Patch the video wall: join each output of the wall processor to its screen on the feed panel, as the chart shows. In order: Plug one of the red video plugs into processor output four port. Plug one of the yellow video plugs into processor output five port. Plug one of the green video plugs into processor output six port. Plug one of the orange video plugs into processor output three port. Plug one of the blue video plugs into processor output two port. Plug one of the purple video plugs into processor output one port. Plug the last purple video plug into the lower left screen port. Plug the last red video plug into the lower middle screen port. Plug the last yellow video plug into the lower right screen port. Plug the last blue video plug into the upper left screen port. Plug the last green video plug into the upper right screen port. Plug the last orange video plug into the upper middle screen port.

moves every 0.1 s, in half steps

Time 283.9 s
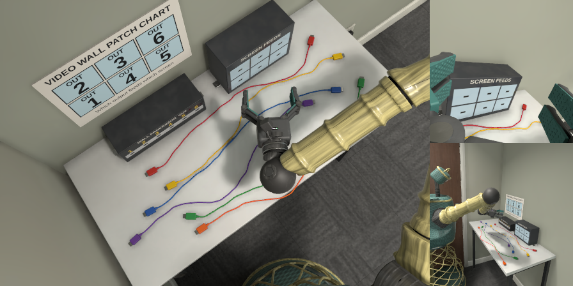C571 R518727360496508600600500504112e617665347

hold
B495500500
B484500500
B469500500
R502494492 B457500500
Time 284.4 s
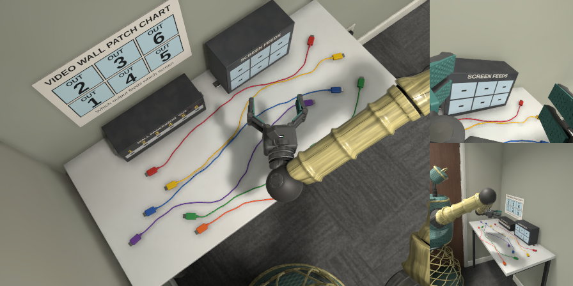C571 R523727353496508600600500504112e621665341

B448500500
B444500500
B446500500
B453500500
B463500500
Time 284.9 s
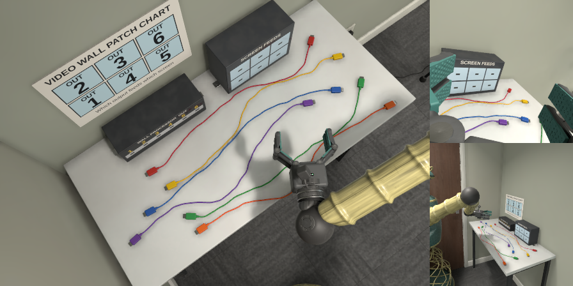C571 R537726330496507600600500504112e636665317

B477500500
hold
hold
hold
hold
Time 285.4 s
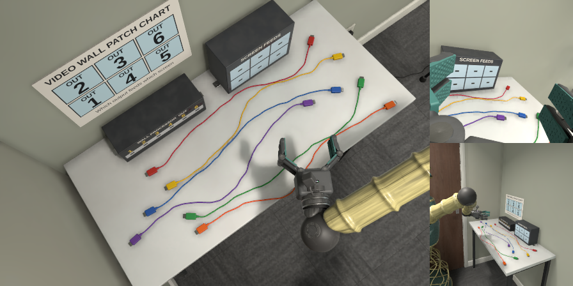C571 R540727326496508600600500504112e639665313

hold
hold
hold
hold
hold
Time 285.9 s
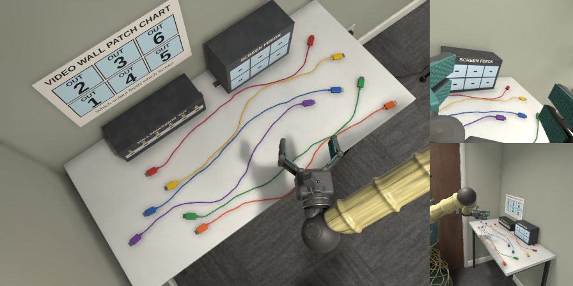C571 R540726326496508600600500504112e639665313

R498500499
R493500502500498500500
R484502505499496502500
R474504508497494501500
R465506512497490501500
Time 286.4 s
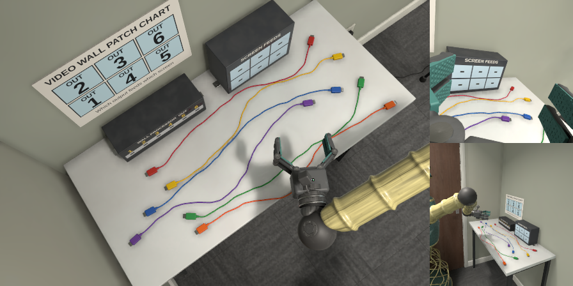C571 R537727327494509599600501506112e638665313

R458504514497488503500
R451506515497484503500
R442508517497482503500
R432508520495480503500
R424508519495476503500e482500503
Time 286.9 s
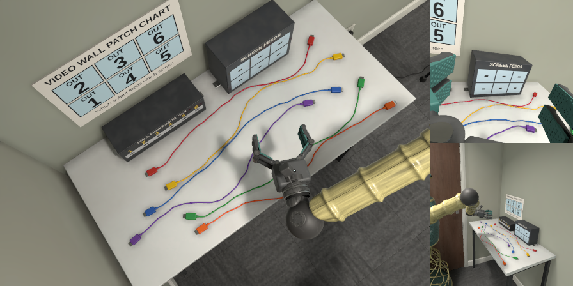C571 R523729332480512597598504520112e634667315

R419506518497474503500
R412506518495472503500
R406508516495470503500
R403508514495468503500
R400506511497466501500
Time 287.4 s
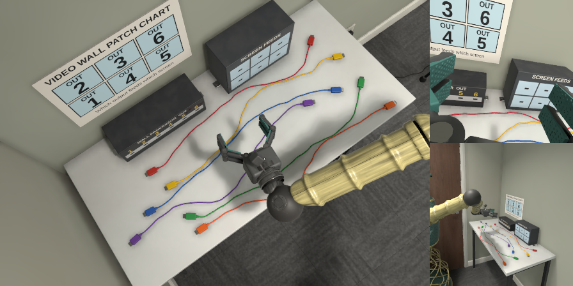C571 R496731337453515587588508546112e627669317

R398506509498462499500
R398508504498460499500
R399508501499462497500e472510508
R400510497499460497500e468510507
R402510491499458496500e470514507
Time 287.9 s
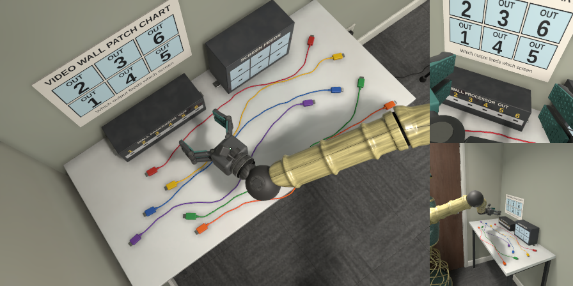C571 R468734338427517566567508573112e618672319

R407512489500458494500
R414516487501460492500
R419518484501458492500
R425520480501458490500
R433522480502460488500
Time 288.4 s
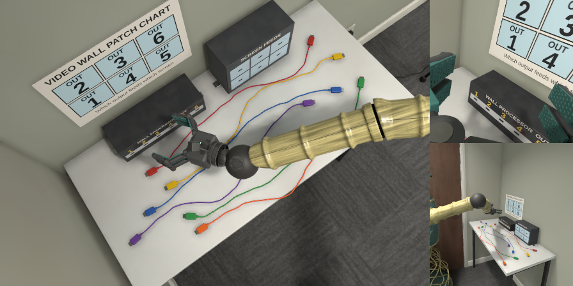C571 R446739334409524535536503593112e609677321

R442526479504462489500
R450530479504462487500
R458534482502462486500
R464532482503464484500
R470536482503466484500
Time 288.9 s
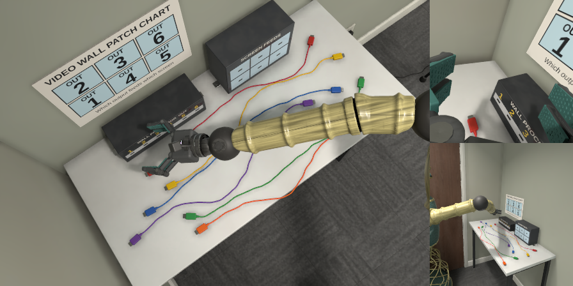C571 R434746329406534507506498600112e600683323

R478534484503468484500
R485536487503470484500e472518503
R490536491503474484500e475522505
R494536492503476484500
R498534493503476484500
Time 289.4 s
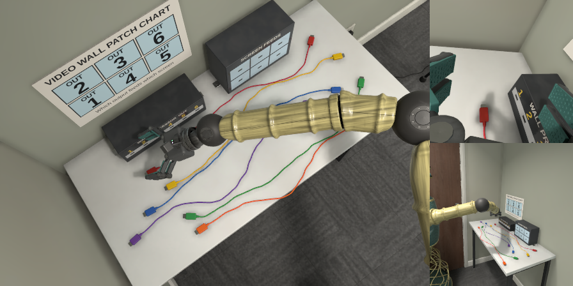C571 R430756326414547483479496598112e593688324

R502530494503478484500
R505528497502482486500e481512500
R505526497502484488500e484520503
R506524500502486488500e487516502
R506520500501488490500
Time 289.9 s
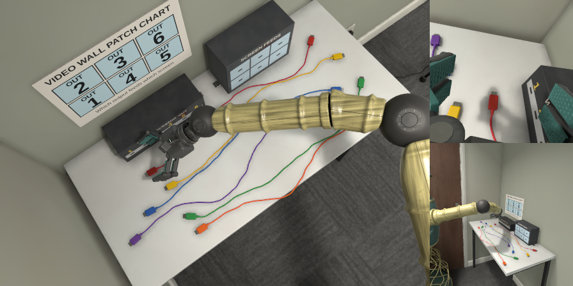C571 R432765326425559469461498592112e588692324

R505514497501488490500
R504512499501492492500
R504510501502494494500
R504508501501496496500
hold
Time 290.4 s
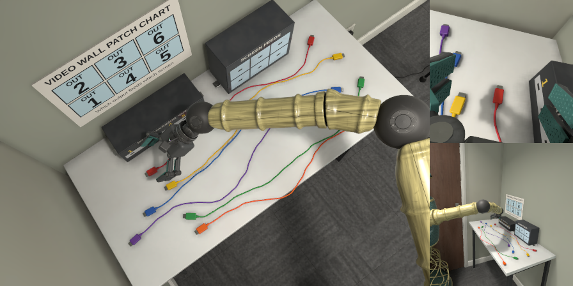C571 R433767326431563465455500589112e585692324

hold
hold
R498508499499498502460
R496518501497498503460e501532509
R491534503496498505460e500552513
R489544503495498509460
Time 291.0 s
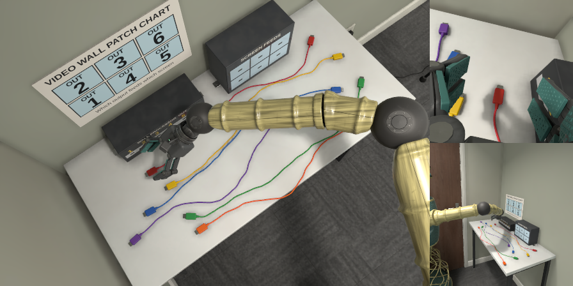C571 R432771326430561463454500589075e585699325

R489552503495496509470
R488548504495496509500
R491536503498498508500
R493524502498498506500
R498510499
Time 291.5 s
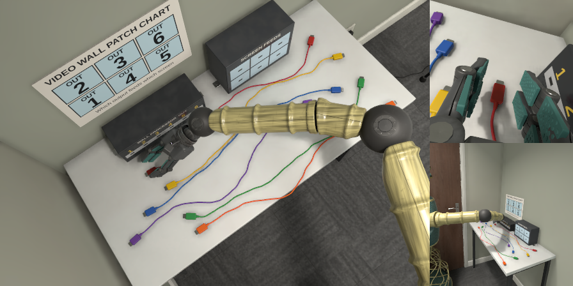C571 R429782327427554459451500587046e584713328

hold
hold
hold
R497504501499500502488
R497510503496500505500
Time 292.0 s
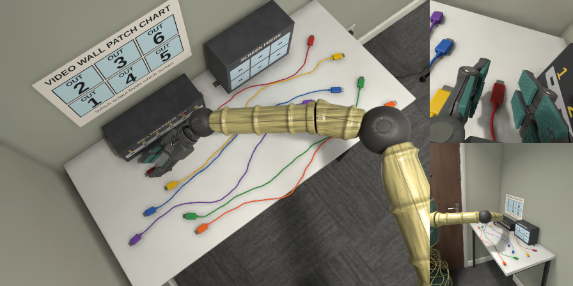C571 R429783327426553458451500587034e584715328

R497518503496500507500
R495522503498500508500
R496522499498500506500
R497518497
R498512499
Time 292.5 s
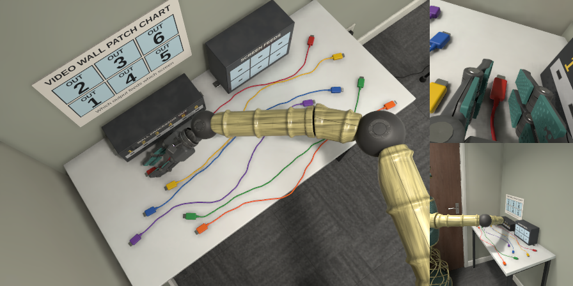C571 R428789327424549457451500587034e584723328

R498506499
hold
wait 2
R500502500500500500466
hold
hold
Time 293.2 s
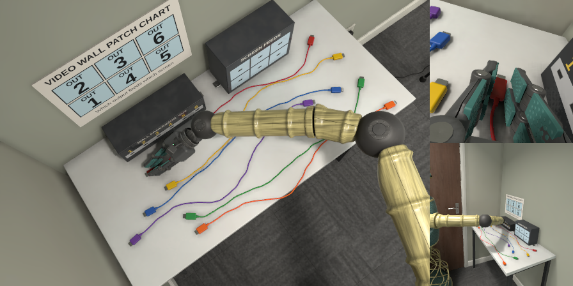C571 R428789327424548457451500587019e584724328

hold
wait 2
R499496502
R501488503503502499500
R503476503500506500500e512482502
R507466504500508500500e516478503
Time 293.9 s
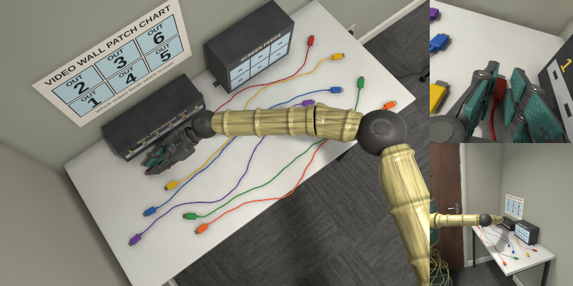C571 R428787328424549458452500587019e585721328

R510464508500512500500e522470503
R512464508500518500500
R516474509500524500500
R517482512500530500500
R517490512500534500500
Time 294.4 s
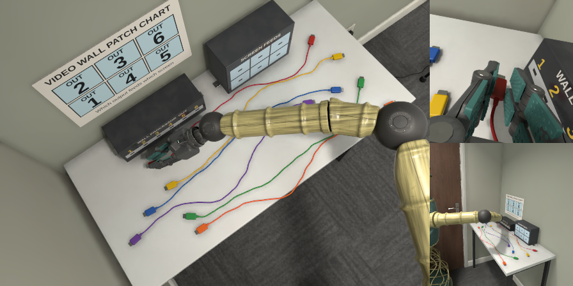C571 R432779330417549474470500595019e592710329

R517492512500536500500
R520494511500536500500
R520494511501536498500
R519494513501536498500
R519492513500536500500
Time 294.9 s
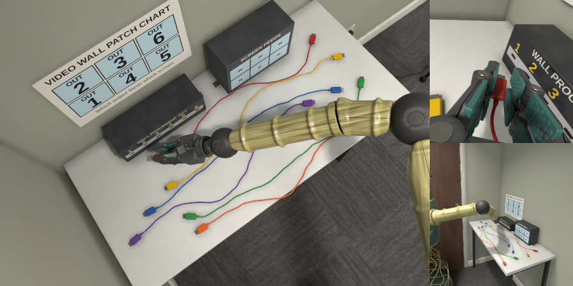C571 R437777334413549503504500600019e593690325

R520494511500536500500e463414465
R519494513501536498500e454416460
R519494513501538498500e449420456
R520496511501538498500e448428454
R520494511500536500500e446436453
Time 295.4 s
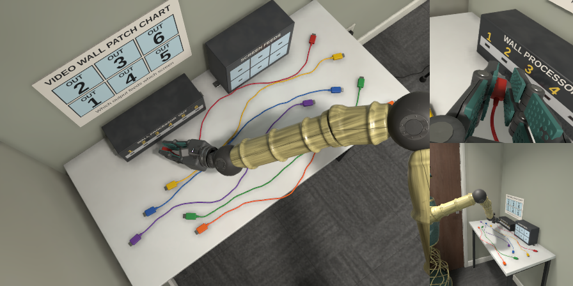C571 R443775338419548532537500593019e583670315

R517494512500536500500e446444453
R518494510499538497500e445450455
R520496511499538497500e445456455
R517496512500536500500e447466457
R515502513500534500500
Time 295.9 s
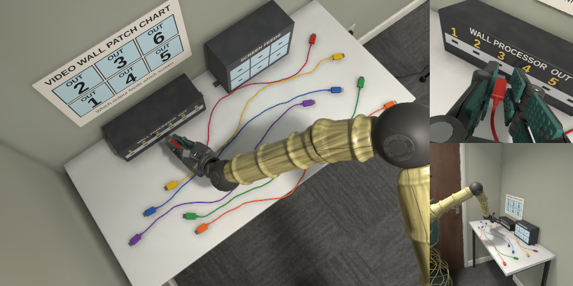C571 R449774342434548558566501575019e570658304

R510508516501530498500
R503516518501524498500
R498520520500518500500
R496522520500512500500
R497516516500508500500
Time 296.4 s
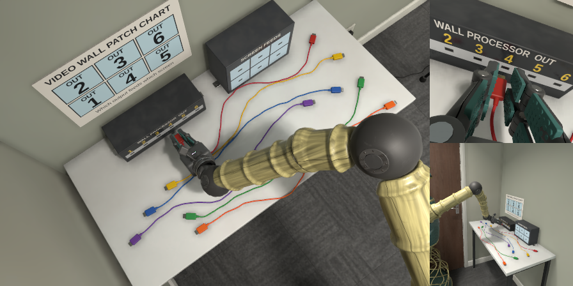C571 R451778347448548570580500560019e561659300

R498510508
R497506501500502500500
hold
hold
R500498500
hold
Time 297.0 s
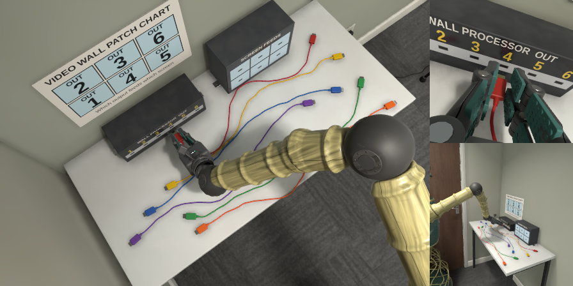C571 R451779348449548571581500558019e559661300

hold
R497498503
R496498507
R494500511
R494500513497500501500
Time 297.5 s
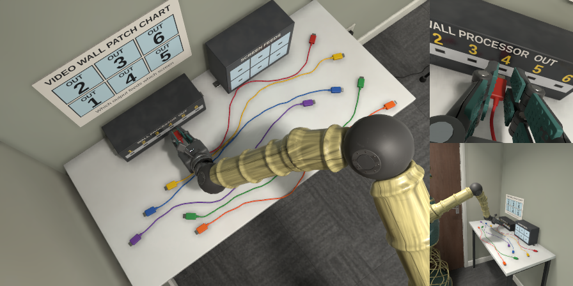C571 R450779350449549571581500558019e559661301

R494500511
R494498511
R493498508e491498495
R494498506e491498495
R496500505
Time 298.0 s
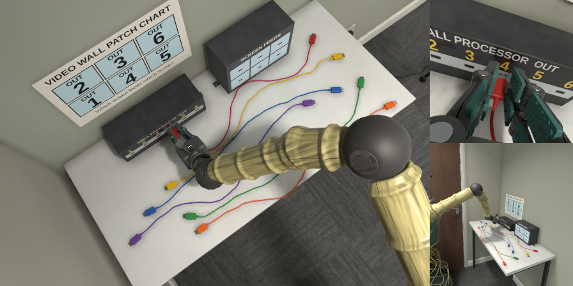C571 R448779353449549571581501558019e558662300

R496500505
R496500505
R496500507
R496500505
hold
hold
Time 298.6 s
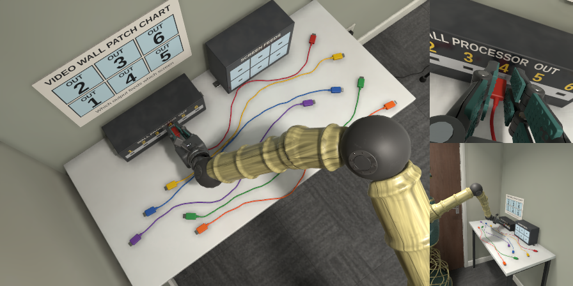C571 R447779354449549571581501558019e558662301

R496500507
R492500510
R491500514
R488502517503500503500
R487502519507500504500
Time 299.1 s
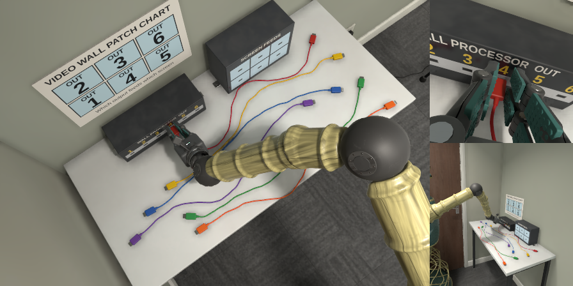C571 R447779354449550570581501558019e558663301

R487502519507500504500
hold
hold
R495500509501498503500
R502498501498498499500
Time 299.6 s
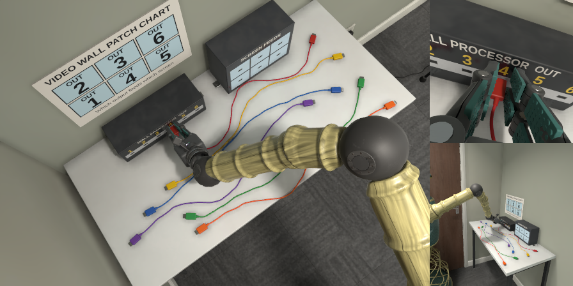C571 R446779355449549571582501558019e558663301

R503498499
hold
R501500498500500500500
hold
R501500498500500500512
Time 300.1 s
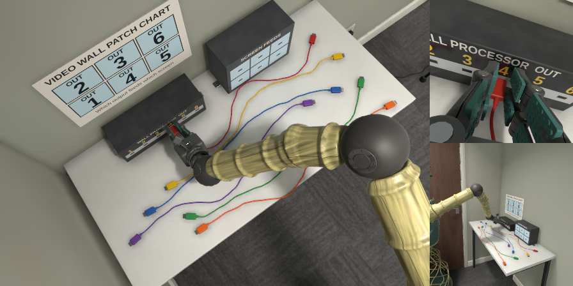C571 R447779355449549570581501558019e558663301

R500500500
R499498502
R500496500
R501496496
R504492493
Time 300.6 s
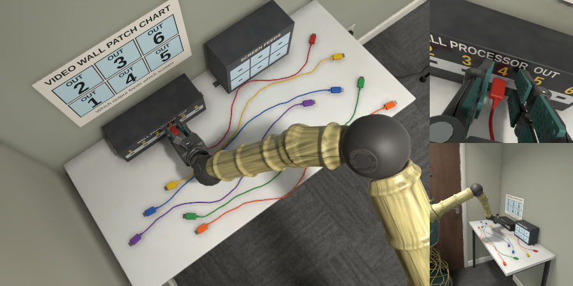C571 R447779355449549570581501558031e559663301

R506488489500498500500
R509478484500494500500
R514472477501492498515e524470491
R516470471501486498500e530468493
R512474468501480498500
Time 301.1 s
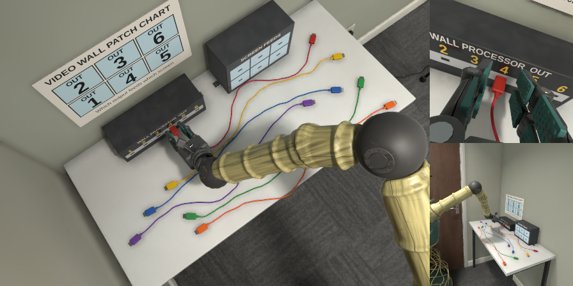C571 R449774350446550568578501562036e564657300

R507482471499476497500
R501494471499470497500
R496498473499466497500
R494504473499464497500
R494504473499462497500
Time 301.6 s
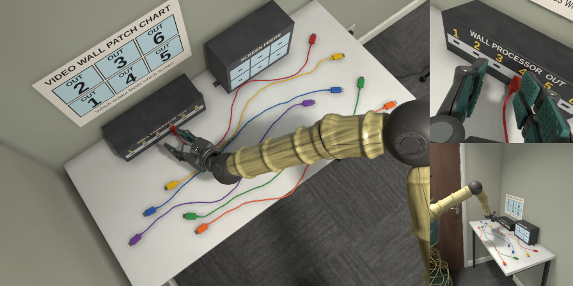C571 R450771342431551551559499580046e577657306

R494504473499462496500
R495504475501464496500
R494504473501464498500
R496506473499462497500
R496506473499462497500
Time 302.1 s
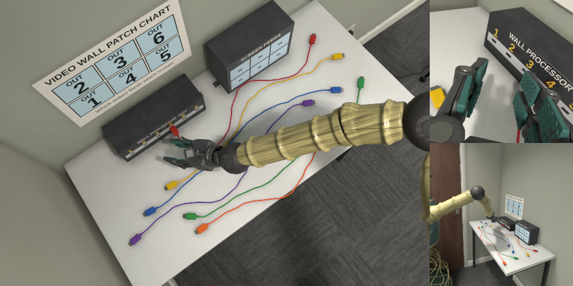C571 R448772334419554522525498597046e590666314

R496504473499462497500
R495504475499462497500
R495506475499464497500
R494506473499464497500
R495504471499462496500
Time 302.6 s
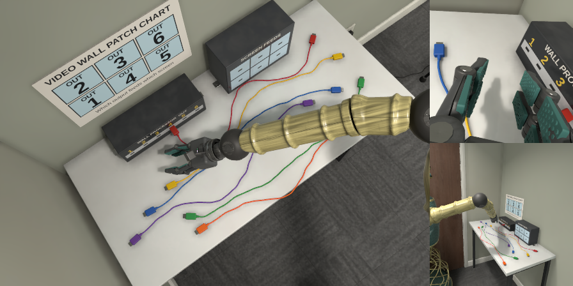C571 R447774327418556494491499600046e598679321

R496504473499464496500e512554521
R497508472499466497500e508556520
R499514470499468497500
R497514470500472500500
R497516470500478500500
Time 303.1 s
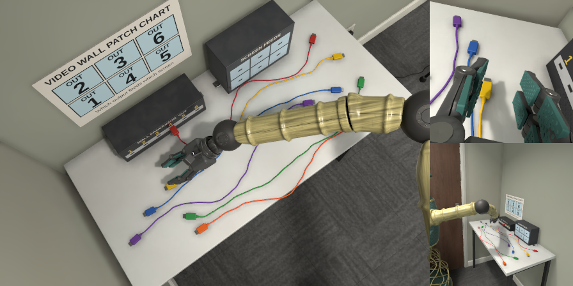C571 R446776319425559469461500592046e598691326

R499514479501486498500
R499510485499492497500
R499504491498496499500
hold
hold
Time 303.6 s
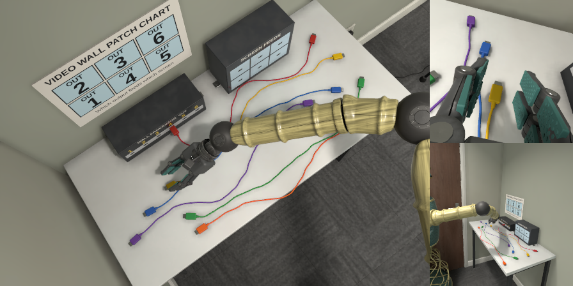C571 R446778315428559463455500589046e597694326

hold
R499506497499500504481
R498516499497500510500
R497528501494500513500
R495532503493500515500
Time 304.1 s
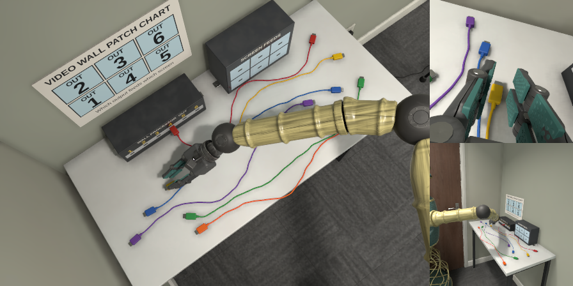C571 R446782315425554462454500589027e599702328

R494530500496502511500
R494524498498502506500
R497516497
R499510497499500502500
hold
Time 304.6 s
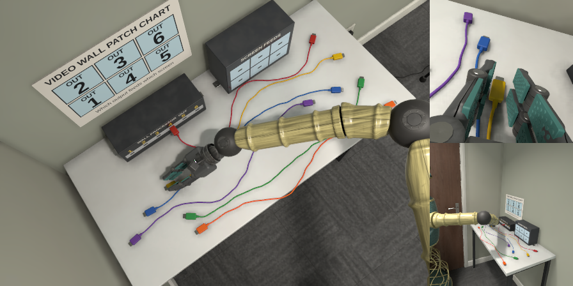C571 R445788315422549461455500589027e600712330

hold
hold
R500500500500500500473
hold
hold
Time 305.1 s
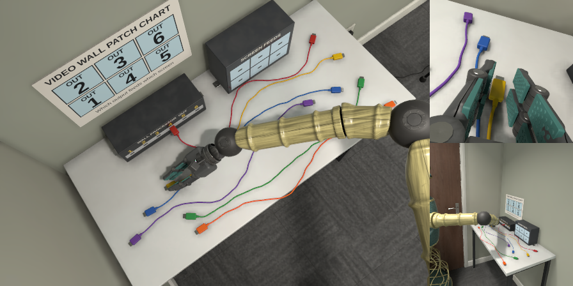C571 R445788315422549461455500589027e601713330

hold
hold
hold
hold
hold
R500494500
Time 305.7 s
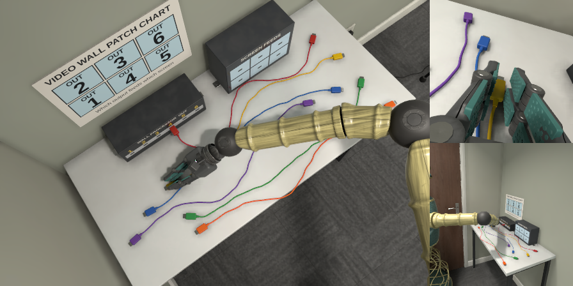C571 R445788315422549461455500589019e601713330

R501486503500502500500
R503476505500506500500
R503468509500508500500
R506462515500512500500
R509462518500518500500
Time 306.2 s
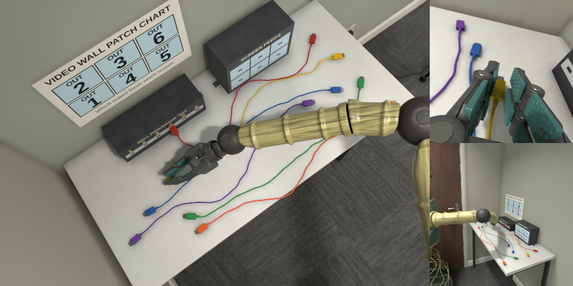C571 R446780318419548467463500593019e603706329

R510468522500524500500
R510474527500530500500
R512482529501534498500
R513484530501536498500
R515482530500536500500
